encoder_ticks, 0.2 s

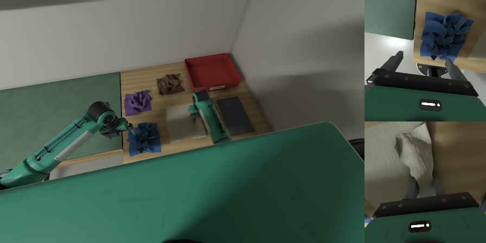R joints 12 0 -6 81 1 -92 6, 542 -207 17, 0 0 -100, 0 -100 0, 37. L joints 27 43 -52 114 47 -95 54, 449 225 160, 0 1 -100, 0 -100 -1, 110. Torso joints 840. Base. Head -12 62. Camera 117 -12 832, 45 -10 -89, -21 -98 0
2181,2047,1977,2964,2063,1004,2120,37,2351,2539,1454,3345,2579,972,2660,110,840,0,0,2048,1908,2758

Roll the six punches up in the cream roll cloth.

2180,2049,1978,2963,2064,1006,2119,31,2351,2539,1454,3345,2579,972,2660,110,840,0,0,2048,1908,2758
